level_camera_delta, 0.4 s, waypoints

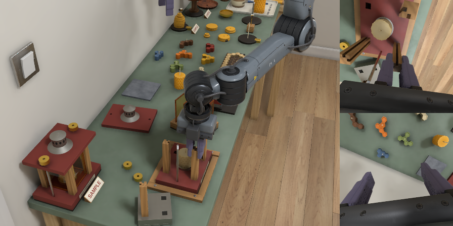R -19 608 1497, 0 100 0, 29 0 -96, 94. L 68 739 801, 0 100 0, 94 0 -33, 17. Base. Camera 869, 0 60 80, 100 0 0

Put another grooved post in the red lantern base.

R500500500 L500501500500500500511 B500500500
